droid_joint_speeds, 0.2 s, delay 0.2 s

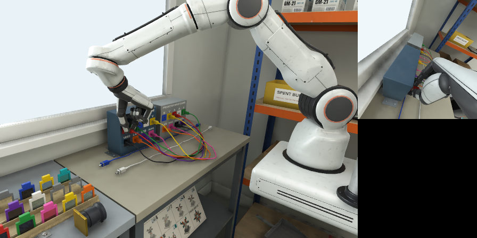R joints -34 42 77 -64 100 116, 644 220 121, 19 -3 -98, -15 -99 0, 0, tips 19 54 176, 25 82 179, 9 64 89, -15 61 79, -31 60 72. Torso joints 486. Base. Camera 6 783 427, 56 -77 -30, -79 -61 6

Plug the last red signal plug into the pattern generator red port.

[0.00, 0.00, 0.00, 0.00, 0.00, 0.00, 1.00, 0.000, 0.000, 0.000, 0.000, 0.000, 0.000, 0.000, 0.000, 0.000, 0.000, 0.000, 0.000, 0.000, 0.000, 0.000, 0.000, 0.000, 0.000, 0.00]
